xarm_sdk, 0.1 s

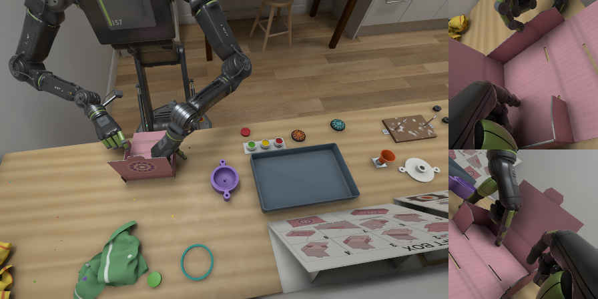R 440 -85 30, 48 29 -83, 70 43 56, 35, tips 16 12 112, 15 82 113, 6 44 74, -10 40 66, -21 39 59. L 515 65 17, 14 10 -99, -25 97 6, 66, tips 15 9 124, 15 -102 125, 6 -43 74, -10 -40 66, -21 -39 60. Base. Camera 920 207 749, -51 7 -86, 14 99 0
right.set_servo_cartesian([440.2, -85.5, 30.3, 145.6, 0.2, 121.2])
right.set_gripper_position(313)
right.move_thumb(15.6, 12.4, 111.9)
right.move_index(15.4, 82.1, 112.8)
right.move_middle(6.0, 43.6, 74.4)
right.move_ring(-9.6, 39.9, 66.0)
right.move_little(-21.4, 39.2, 59.4)
left.set_servo_cartesian([515.0, 64.7, 16.8, 176.5, 9.2, -166.3])
left.set_gripper_position(589)
left.move_thumb(15.0, 8.8, 124.1)
left.move_index(14.6, -102.0, 124.7)
left.move_middle(6.1, -43.4, 74.2)
left.move_ring(-9.6, -40.2, 65.7)
left.move_little(-21.5, -39.1, 59.7)
base.move(0.0, 0.0, 0.0)

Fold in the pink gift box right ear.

right.set_servo_cartesian([444.3, -73.1, 30.9, 145.7, 0.2, 121.2])
right.set_gripper_position(315)
right.move_thumb(15.5, 12.3, 111.9)
right.move_index(15.4, 82.2, 112.8)
right.move_middle(6.0, 43.7, 74.9)
right.move_ring(-9.6, 39.9, 66.4)
right.move_little(-21.2, 39.1, 59.8)
left.set_servo_cartesian([513.2, 65.3, 6.4, 174.7, 8.8, -166.4])
left.set_gripper_position(591)
left.move_thumb(15.0, 8.2, 124.1)
left.move_index(16.2, -102.1, 124.8)
left.move_ring(-9.6, -40.2, 65.8)
left.move_little(-21.4, -39.1, 59.8)
base.move(0.0, -0.1, 0.0)
